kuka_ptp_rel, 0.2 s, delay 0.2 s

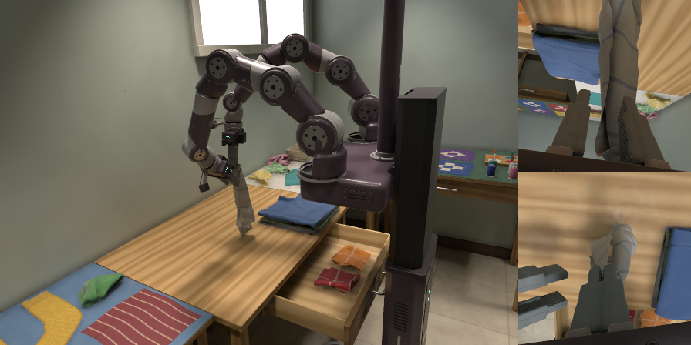R joints -27 34 15 85 0 41 -167, 483 26 1117, 8 4 -100, 24 -97 -2, 2. L joints 8 40 19 98 61 52 -152, 448 90 1069, -1 -70 -71, 100 -3 1, 30. Torso joints 866. Base. Camera -282 989 1485, 53 -78 -32, -84 -54 -7

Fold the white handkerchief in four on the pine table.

R: GRIP(5.4)
L: PTP_REL {A1 -1.04, A2 -1.38, A3 0.15, A4 1.09, A5 0.70, A6 -0.30, A7 0.41}
